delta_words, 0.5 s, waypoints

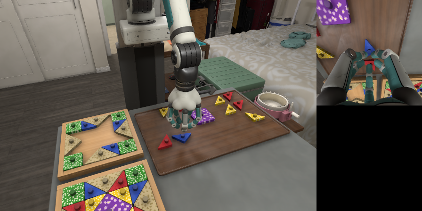R 72 453 525, 0 100 0, -62 0 -78, 26, tips 0 -21 147, 20 -6 147, 13 17 147, -12 17 147, -20 -6 147. Base. Camera 537, -2 58 82, 100 4 0

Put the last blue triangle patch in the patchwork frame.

R left 2 down 42 near 1 tipaway 0 close 1i500500500m500500500r500500500l500500500
